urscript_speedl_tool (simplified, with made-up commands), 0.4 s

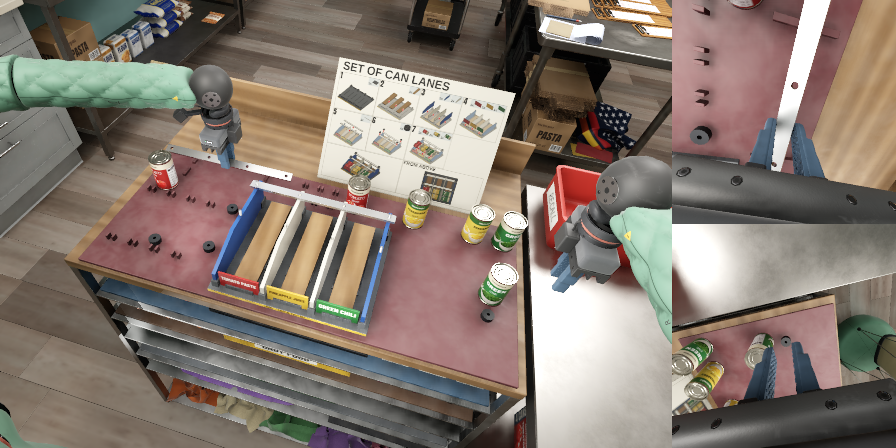R 420 561 394, 0 100 0, -27 0 -96, 20. L -219 687 797, 3 100 8, 27 -9 96, 20. Camera 756, 5 75 66, 100 -7 0

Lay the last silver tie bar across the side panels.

right: speedl(in_tool([0.002, 0.000, 0.002, 0.00, 0.00, 0.00]), a=5)
right: rq_move(209)
left: speedl(in_tool([-0.197, -0.116, -0.156, 0.31, 0.00, -0.01]), a=5)
left: rq_move(254)
